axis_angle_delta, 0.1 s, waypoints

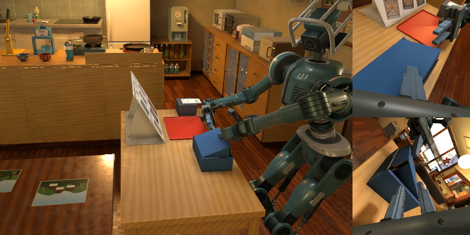R 455 -129 178, 18 98 -9, 35 2 94, 24. L 449 37 203, 36 -74 -56, -90 -43 0, 0. Base. Camera 864 1282 847, -15 -90 -40, -99 16 3

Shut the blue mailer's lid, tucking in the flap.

right position: -0.6 -3.8 1.9; rotation: -0.13 0.88 -0.45 16.6; gripper: 2.3
left position: -0.5 0.1 -1.0; rotation: 0.91 0.39 0.15 0.1
base: 0.0 0.0 0.0
